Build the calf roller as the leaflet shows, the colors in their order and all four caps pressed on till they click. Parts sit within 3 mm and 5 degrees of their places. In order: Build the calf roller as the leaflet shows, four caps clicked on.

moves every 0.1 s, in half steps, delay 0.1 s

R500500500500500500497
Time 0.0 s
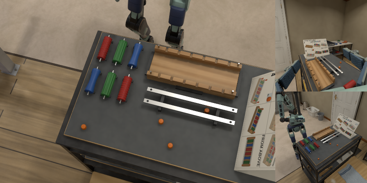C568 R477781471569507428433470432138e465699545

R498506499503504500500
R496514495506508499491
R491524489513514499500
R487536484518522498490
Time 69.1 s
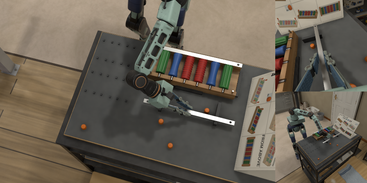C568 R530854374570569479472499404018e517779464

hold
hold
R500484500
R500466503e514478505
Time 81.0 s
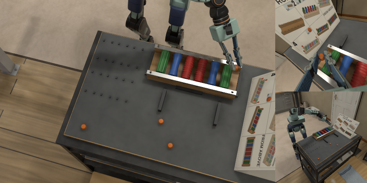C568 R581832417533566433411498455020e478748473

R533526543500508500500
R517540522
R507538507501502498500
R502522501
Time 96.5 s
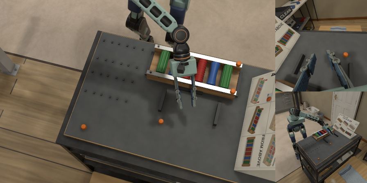C568 R526839375510566426401499485039e463750479

R400518465500506500503e465516514
R413530467502504501500e473526507
R431542473502504501500e483530500
R462544485
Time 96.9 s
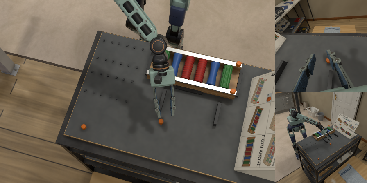C568 R505845368508567426401499489042e456753482

R483540496
R497524500
hold
hold
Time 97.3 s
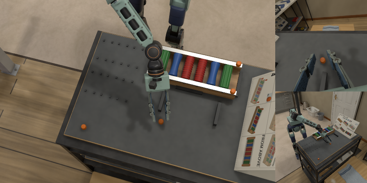C568 R502852367507567426401499490042e454759481

hold
R501516498
R501532498
R501542498
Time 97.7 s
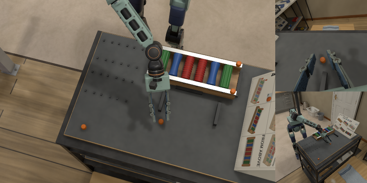C568 R502854367507567426401499490042e454760480

R500536500501500498500
R500522500
R500508500
hold
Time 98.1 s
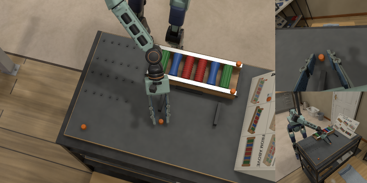C568 R502860367507568427401499490042e454766479

R500500500500500500467
hold
hold
hold
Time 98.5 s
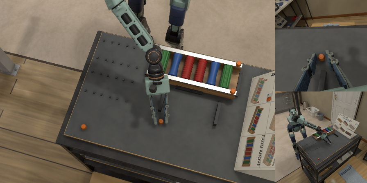C568 R502860367507568427401500490026e454766479

hold
hold
hold
hold
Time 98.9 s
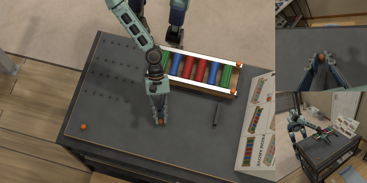C568 R502860367507568427401499490020e454766479

R500484500
R499466504
R498444516500502500500
R495434531500504500500
